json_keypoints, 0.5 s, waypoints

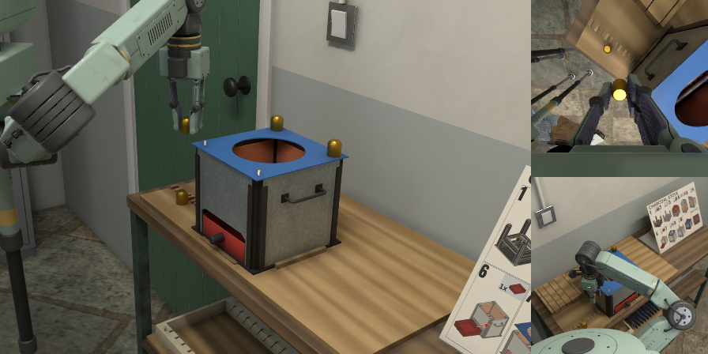R 548 6 221, 2 1 -100, 97 -25 2, 25. Base. Camera 691 -1162 600, 1 92 -39, 100 0 4
{"arm": {"points": [545.9, 5.8, 340.6, 526.6, 12.1, 220.2, 570.0, 0.8, 221.0]}, "base": [0.0, 0.0, 0.000]}

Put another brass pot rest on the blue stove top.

{"arm": {"points": [616.9, -72.1, 371.2, 611.6, -71.7, 250.8, 632.4, -69.0, 251.8]}, "base": [-0.1, 0.5, 0.000]}
